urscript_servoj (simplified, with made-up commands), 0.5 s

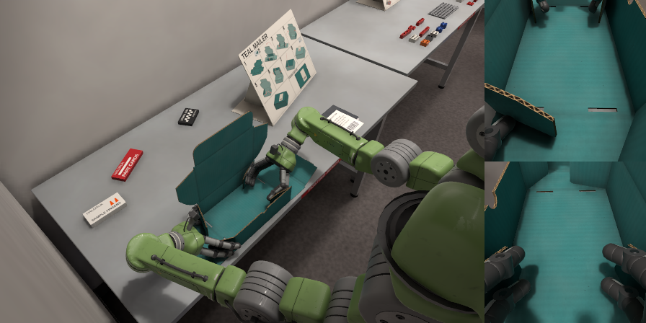R joints 8 -1 58 29 91 -113 29, 536 -57 40, 2 81 -58, 100 -2 0, 72, tips 18 -45 147, 18 43 147, -18 44 147, -18 -44 147. L joints 18 11 45 27 95 -124 25, 544 142 28, 0 -81 -59, -100 2 -3, 126, tips 19 89 138, 18 -87 141, -18 -59 147, -18 78 144. Torso joints 753. Base. Camera 103 462 893, 48 -48 -73, -73 -68 -2
right: servoj([0.1382, -0.0236, 1.0063, 0.5010, 1.5894, -1.9726, 0.5071])
right: rq_move(109)
right: set_thumb([0.018, -0.045, 0.147])
right: set_index([0.018, 0.043, 0.147])
right: set_middle([-0.018, 0.044, 0.147])
right: set_ring([-0.018, -0.044, 0.147])
left: servoj([0.3073, 0.1835, 0.7864, 0.4783, 1.6527, -2.1669, 0.4344])
left: rq_move(0)
left: set_thumb([0.019, 0.089, 0.138])
left: set_index([0.018, -0.087, 0.141])
left: set_middle([-0.018, -0.059, 0.147])
left: set_ring([-0.018, 0.078, 0.144])
set_torso([0.753])
set_base([0.000, 0.000, 0.0000])

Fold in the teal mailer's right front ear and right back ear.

right: servoj([0.1290, -0.0155, 1.0019, 0.4979, 1.5793, -1.9643, 0.5112])
right: rq_move(92)
right: set_thumb([0.018, -0.048, 0.147])
right: set_index([0.018, 0.048, 0.147])
right: set_middle([-0.018, 0.048, 0.147])
right: set_ring([-0.018, -0.048, 0.147])
left: servoj([0.3010, 0.2133, 0.7474, 0.4533, 1.6380, -2.1606, 0.4275])
left: set_index([0.018, -0.083, 0.143])
left: set_middle([-0.018, -0.056, 0.148])
left: set_ring([-0.018, 0.072, 0.147])
